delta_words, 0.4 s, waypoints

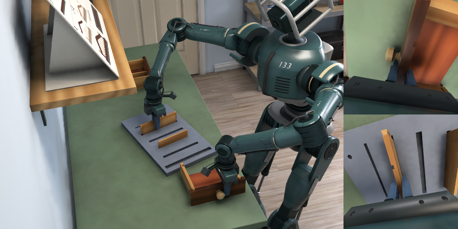R -141 1240 1656, -1 100 1, 51 1 -86, 9. L 120 1251 1253, -1 100 1, -28 -1 96, 16. Base. Camera 1281, -4 58 81, 100 6 0

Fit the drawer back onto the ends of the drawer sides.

R up 20 tipaway 0 close 8 L right 0 tipaway 0 close 16 B500500500
